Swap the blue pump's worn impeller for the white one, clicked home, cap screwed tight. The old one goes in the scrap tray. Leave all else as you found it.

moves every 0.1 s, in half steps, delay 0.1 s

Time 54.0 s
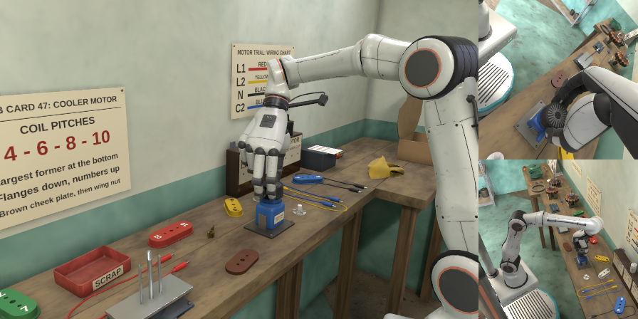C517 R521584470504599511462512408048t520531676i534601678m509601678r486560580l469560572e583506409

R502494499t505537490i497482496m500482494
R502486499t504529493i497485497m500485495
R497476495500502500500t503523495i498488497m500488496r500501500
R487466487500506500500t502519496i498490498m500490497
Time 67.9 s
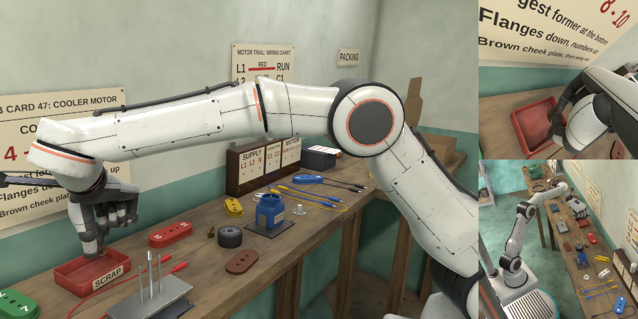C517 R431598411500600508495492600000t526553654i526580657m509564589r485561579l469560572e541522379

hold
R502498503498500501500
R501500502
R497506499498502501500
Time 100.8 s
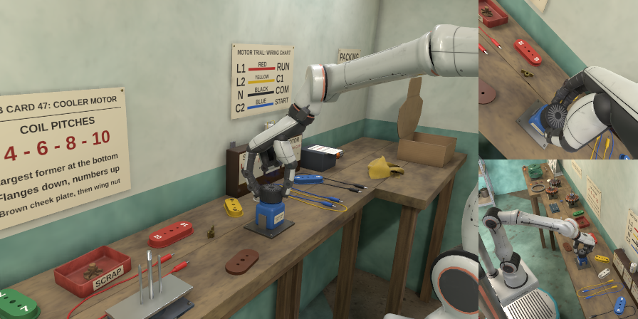C517 R521586470510599492418512556049t521530676i534601678m509601678r486558581l469559573e603499378

R502496499502558499500
R502498499502558499500
R502496499500556500500r500502498
R502498499500558500500
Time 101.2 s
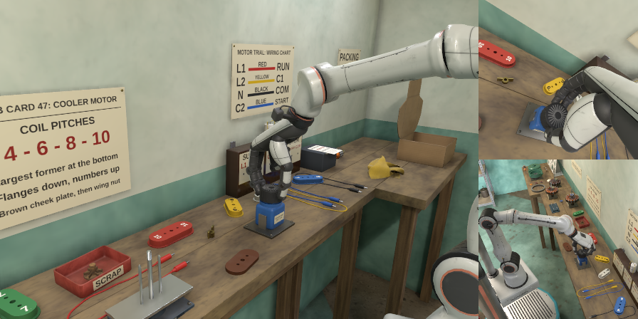C517 R521586470506599490444512582049t521531676i534601678m509601678r486560580l469559572e606500375

R502498499499562498500
R502498499499562498500
R502498499499564498500
R502498499499574498500
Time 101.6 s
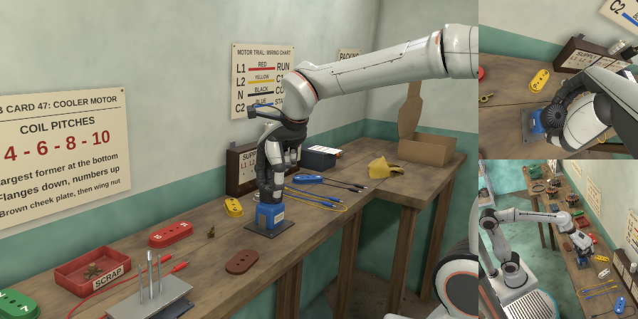C517 R521586470500599488494512599049t521530676i534601678m509601678r486561579l469559572e605500377

R503498498498584497500
R503498498498596497500
R503498498496604498500
R503498498497610499500
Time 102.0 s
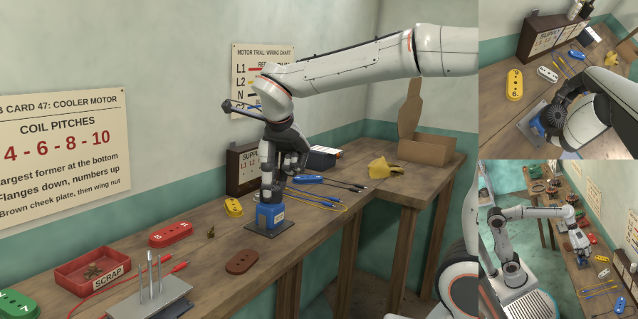C517 R521586470492599491554512583049t521530677i534601678m509600678r486561579l469559572e595500386

R502498496496612498500
R502496496494612499500
R501496494496614500500
R500496496496600500500
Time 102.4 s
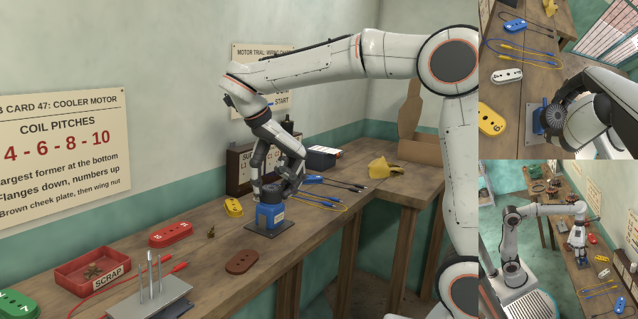C517 R522586470488599500598512514049t522530677i534601678m509600678r486561579l469559572e579504398

R501496497496578500500
R501496497497548502500
R501496497498522501500
hold
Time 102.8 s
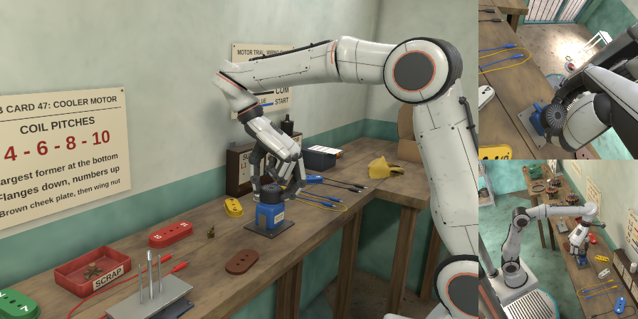C517 R521587470489599503596511475049t522530677i534601678m509600678r486561579l469559572e574507404

hold
R502494499499498503500t503533491i498483496m499484495
Rt501511498i499494499m500495499
R502496499501496502500t500499500i500501500m500501500
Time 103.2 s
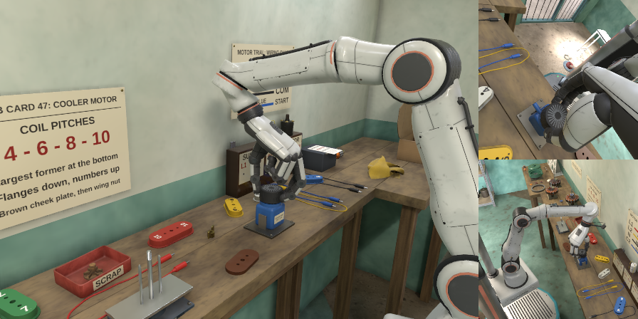C517 R521586470489599503596512475051t522529677i534602678m509601678r486561579l469559572e574507404

R502496499501492502500t500499500i500501500
R500496500501474502500t500499500i500501500m500502500
R501498502500450500500t499498500i500502500m500502500
R501498502500420500500t499494500i500505500m500505500r500499502l500499502
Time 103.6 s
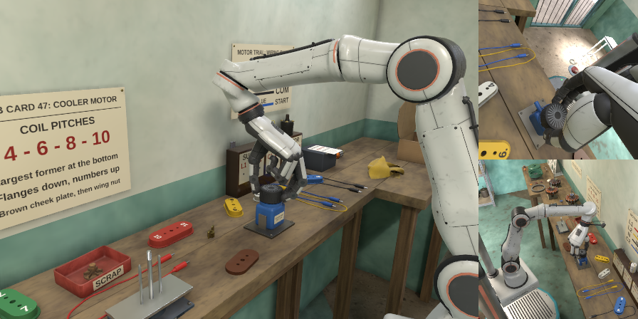C517 R521586470488599500599512495055t522527677i534604678m509604678r486561579l469559572e576505402

R501500502501396502500t499495500i500506500m500506500
R501498502503386501500t500498500i500503500r500497508l501497507
R501498502503386501500m500501500r500498506l501498505
R498498501503384501500t500501500r500496506l501497505
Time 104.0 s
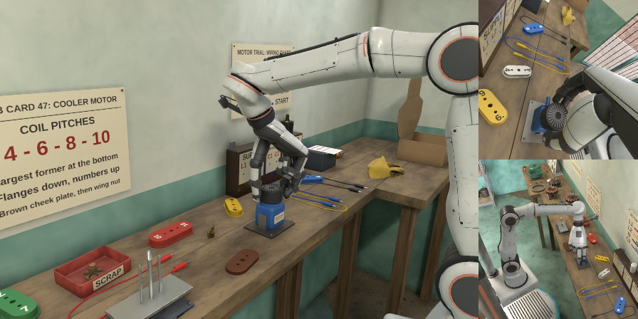C517 R521587470492599490571512569064t521523677i534609678m509609678r486558586l469556578e589500390

R498498501504388502500r500498505l501498504
R500496500502400503500
R500496500502410503500r500500503l501500503
R498498501502418503500r500500502
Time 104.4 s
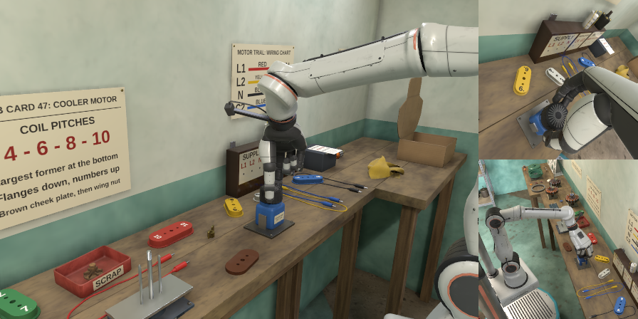C517 R521587470501599486502514599063t521524677i534609678m509608678r486556591l470554582e602499380

R500498500502430503500r500501502l500501502
R500498500502440503500r500501502
R500498500502442503500
R500498500502444503500
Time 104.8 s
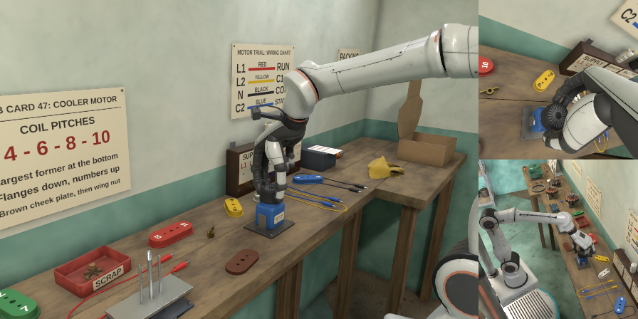C517 R521587470507599489454513588063t521524677i534609678m509608678r486557593l470555584e606500376

R499498498502444503500
R499500498499444503500
R500500500498446501500
R500500500498444501500
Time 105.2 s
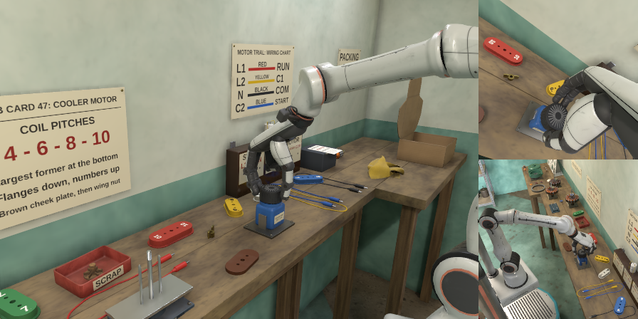C517 R521586470511599494419513557063t521524677i534609678m509608678r486557594l470555584e604500377

R499500498499440503500
R499500498499440503500
R499498498498440501500
R501500497497434499500
